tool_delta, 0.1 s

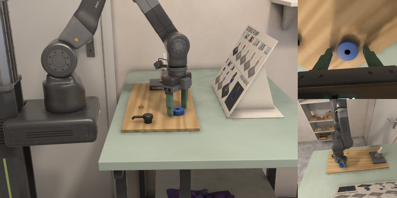R 85 443 1240, 0 100 0, 64 0 77, 72. Camera 475, -1 31 95, 100 3 0

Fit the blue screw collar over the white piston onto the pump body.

R501501506500500500500
